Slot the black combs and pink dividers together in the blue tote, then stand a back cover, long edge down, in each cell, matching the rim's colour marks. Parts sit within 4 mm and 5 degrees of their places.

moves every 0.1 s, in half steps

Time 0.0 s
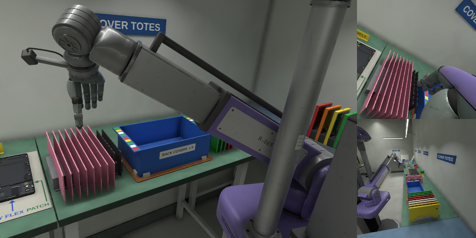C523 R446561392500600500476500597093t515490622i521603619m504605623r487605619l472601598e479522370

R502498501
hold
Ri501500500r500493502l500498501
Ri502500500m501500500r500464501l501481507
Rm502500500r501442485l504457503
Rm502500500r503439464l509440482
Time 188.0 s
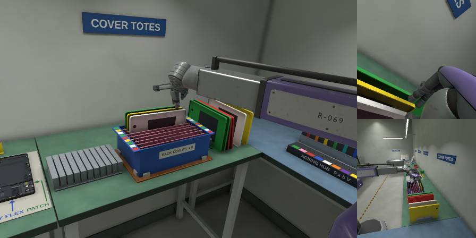C523 R509584491516594531493470595015t515532622i524562623m506563623r491532578l482532570e525543430

R566498539499562504500
R566500539499562504500
R566500539496560504500
R567500541496560504500
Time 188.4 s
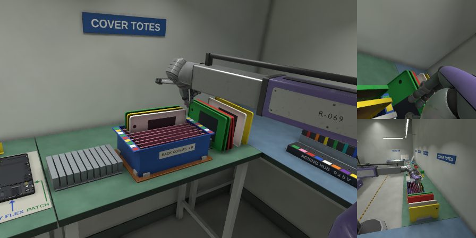C523 R522584499523595521533473590015t515532622i524562623m506563623r491532578l482532570e522542441

R566498539496560504500
R567498541499562504500
R567500541499560504500
R565506538497558503500
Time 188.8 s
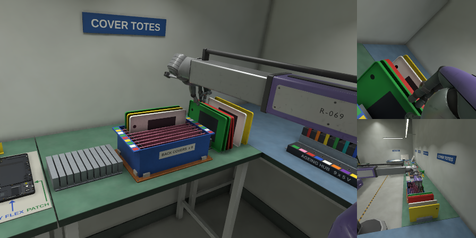C523 R535584506525596509568476569015t515532622i524562623m506563623r491532578l482532570e522541458

R558514533497552503500
R541524525497536503500
R522530512499520501500
R508522503
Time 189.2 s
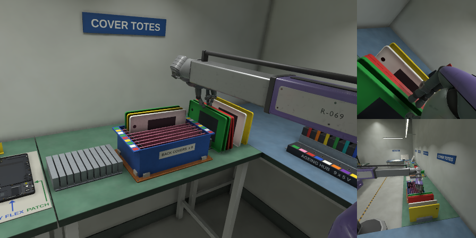C523 R542589510525597502582478552015t515532622i524562623m506563623r491532578l482532570e523544470

hold
hold
hold
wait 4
R501506499
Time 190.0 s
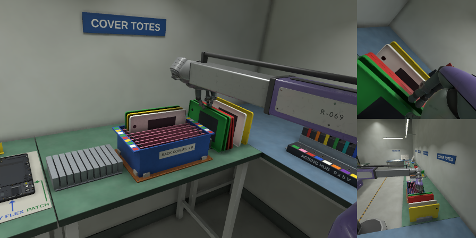C523 R542590510525597502582477552015t515532622i524562623m506563623r491532578l482532570e523546471

R504514499500498500500t500502500i500497499m500498500
R503518497t500505500i500494499m500495500
R501518496t500505500i500497499
R500512497t500505500m500495500
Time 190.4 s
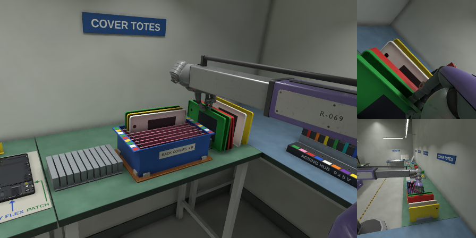C523 R542594510525597502582477553006t515537622i524558622m506558623r491532578l482532570e523549470

Rt500504500i500498500m500495500
R501498499t500504500i500495499m500495500
Rt500504500m500495500
R501498499t500501500i500499500m500499500
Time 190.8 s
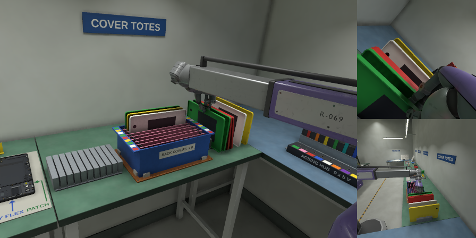C523 R541594510525597502582477553001t515539623i524555621m507554624r491532578l482532570e523549470

Rt501508497i499498500m499497498r500499499l501500500
Rt502514493i498495498m499494496r500499496l501499497
Rt502517492i498493498m499491495l502499496
Rt502515493r500499496
Ri499493498r500499496l502500496
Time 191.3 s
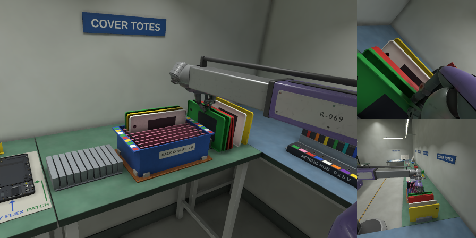C523 R541594510525597502582477553000t515541621i523554621m506554623r491531574l483531566e523549470

Rt501514494r500499496l501500496
Rr500499496l501499496
R501490499r500499496l501499496
R501476499500500500500r500499496l501500496
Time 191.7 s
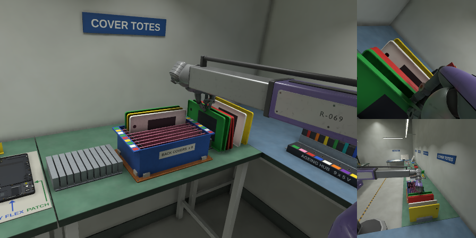C523 R541593510526597502582477553000t515541621i524554621m506554622r492529570l484530560e523549470

R503454500501500499500r500499496
R507428502503500497500r500499496
R508404503503500497500r500500496l500501499
R511390503
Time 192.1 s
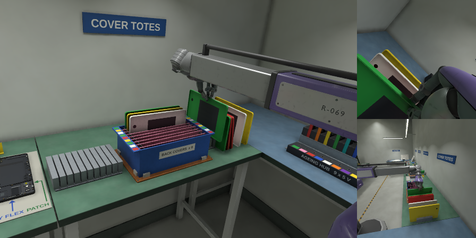C523 R542578510527596504581475553000t515541621i524553621m506554622r492529566l483531557e523539470

R510384504
R507380502r500500497
R500386497501496499500
R492390491501490499500
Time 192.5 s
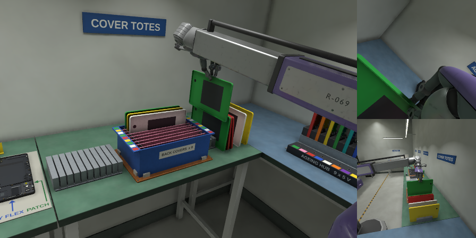C523 R543555510528596505580474554000t515541621i524553621m506554622r492529565l483531557e524519470

R478416480500478500500
R459454467500460500500
R445486455500446500500
R438500448503440500500
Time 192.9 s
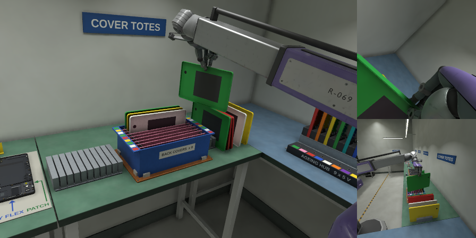C523 R534547504525596512561474575000t515541621i524553621m506554622r492529565l483531557e522509458

R438502448501438501500
R440502450501440501500
R440500453501438501500
R441500451501440501500
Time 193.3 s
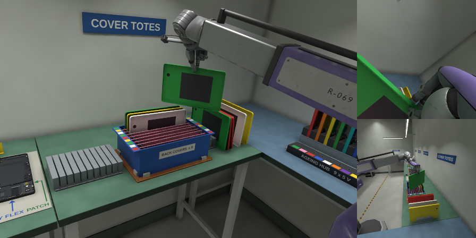C523 R521547495518596522525474593000t515541621i524553621m506554622r492529565l483531557e525511440

R441502451500440503500
R438502451500440503500
R440502453501438501500
R440502453501438501500
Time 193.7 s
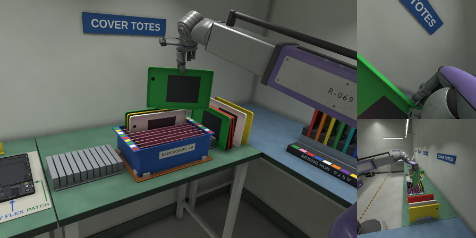C523 R508548485508596528485473595000t515541621i524553621m506554622r492529565l483531557e529511428

R444502454500440503500
R448500458500446503500
R457500464500454503500
R468498476500466503500
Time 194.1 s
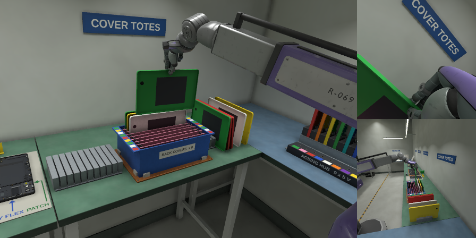C523 R497548477497595530453473584000t515541621i524553621m506554622r492529565l483531557e532512423

R482498484500480503500
hold
R500500497499496501500
hold
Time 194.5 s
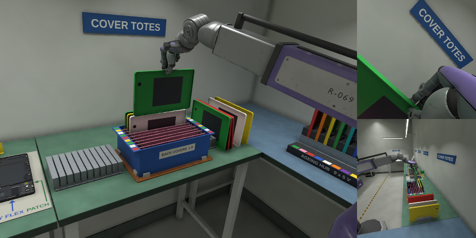C523 R495548476495596529448472581000t515541621i524553621m506554622r492529565l483531557e533512423

Rt500514494
hold
hold
hold
R506498500
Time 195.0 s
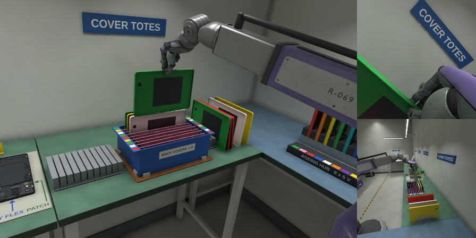C523 R495548476494596529448473581000t515541621i524553621m506554622r492529565l483531557e533513423

hold
hold
hold
R500510503499502499500
R500522506499504499500
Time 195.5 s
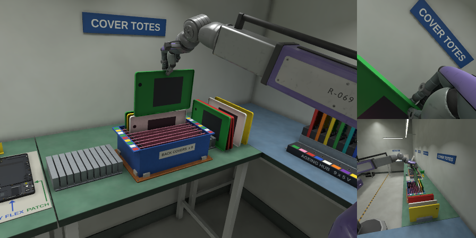C523 R495549476495596529448473581000t515541621i524553621m506554622r492529565l483531557e533513424

R498542507
R500554506499502501500
R499560504
R500558503
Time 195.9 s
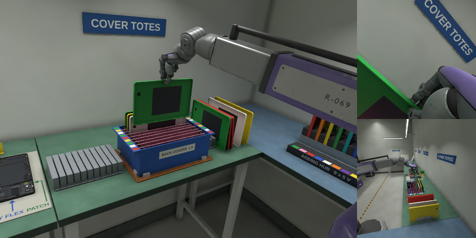C523 R494560478495596528449474582000t515541621i524553621m506554622r492529565l483531557e532521425

R501546501
R501534501
R503526500
R501520499
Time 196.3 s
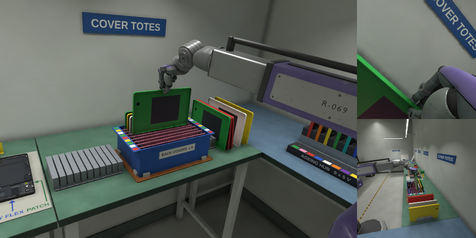C523 R494568478495596528449474582000t515541621i524553621m506554622r492529565l483531557e531529425

hold
R503502500
hold
hold
hold
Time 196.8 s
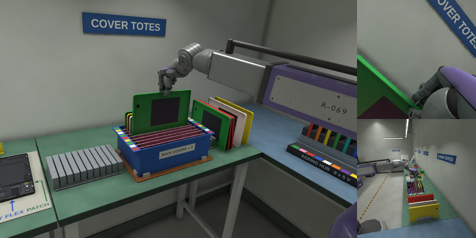C523 R494570478495596528449474582000t515541621i524553621m506554622r492529565l483531557e531530425

R504510499500502500500
R504528499
R504550499500506500500
R501564499500510500500
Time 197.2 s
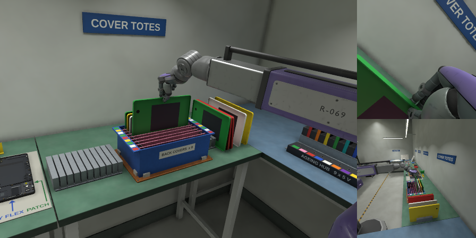C523 R494577478496596528452474584000t515541621i524553621m506554622r492529565l483531557e531535425

R501568499500510500500
R501560499500508500500
R503550500
R503540500
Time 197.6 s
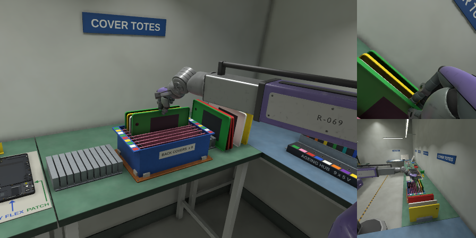C523 R494589478498596528456474586000t514541621i524553621m506554622r492529565l483531557e529545424

R504528499
R504518499
R501508499
Rt501511496i499496499m500494497
